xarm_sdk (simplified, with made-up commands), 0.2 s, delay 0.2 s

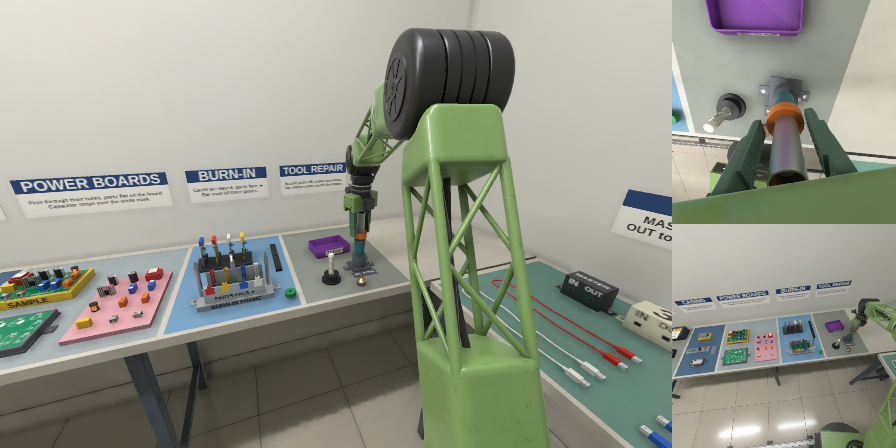R 817 -39 889, 0 0 -100, 52 -85 0, 52. Base. Head -10 22. Camera 31 179 1248, 91 -16 -37, -17 -99 0
arm.set_servo_cartesian([816.6, -38.9, 889.0, 179.9, 0.2, 31.4])
arm.set_gripper_position(424)
base.move(0.0, 0.0, 0.0)
head.move(-9.9, 21.9)

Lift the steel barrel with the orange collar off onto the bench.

arm.set_servo_cartesian([817.2, -39.1, 890.9, 179.0, -1.7, 28.9])
head.move(-10.0, 21.9)
